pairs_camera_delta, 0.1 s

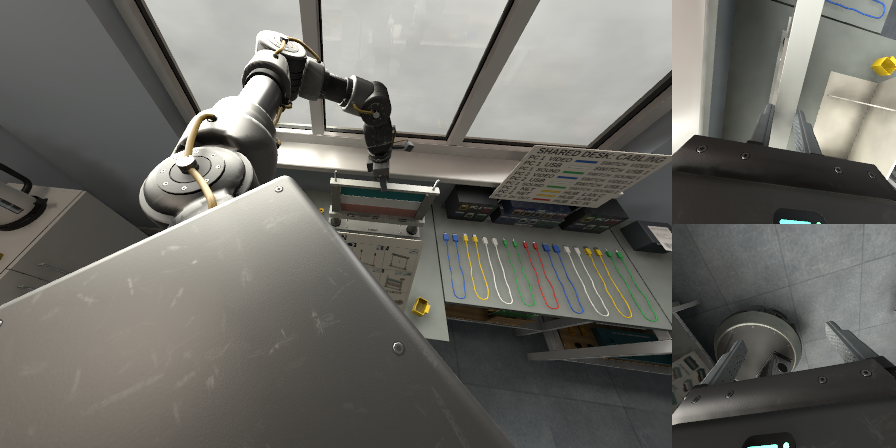R 239 853 579, 0 55 83, -17 82 -55, 110. L 168 -138 783, 25 56 79, -12 82 -55, 27. Base. Head 55 57. Camera 1607, 0 -55 -84

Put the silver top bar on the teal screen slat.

R: position x=+0 y=+0 z=+0 | L: position x=+0 y=+2 z=+2 grip=-27 | base forward=+0 left=+0 turn_left=+0.0
